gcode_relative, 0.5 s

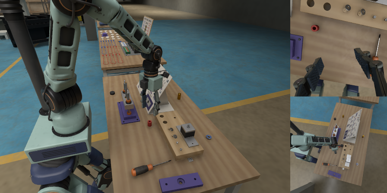R 392 40 218, -1 0 -100, 45 -89 -1, 74. Base. Camera 194 -592 699, 22 82 -53, 96 -26 0

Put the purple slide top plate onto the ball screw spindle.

G91 G1 X21.6 Y-104.0 Z-54.8 A0.0 B-0.1 C-13.6 S74.0
